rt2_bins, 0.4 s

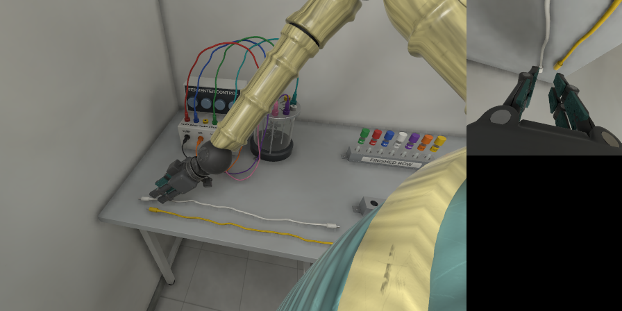R 625 222 74, 30 68 -67, -91 41 1, 30. Base. Camera 134 133 602, 73 -20 -66, -27 -96 -1

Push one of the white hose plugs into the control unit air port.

0 147 160 116 173 109 138 186 128 128 128
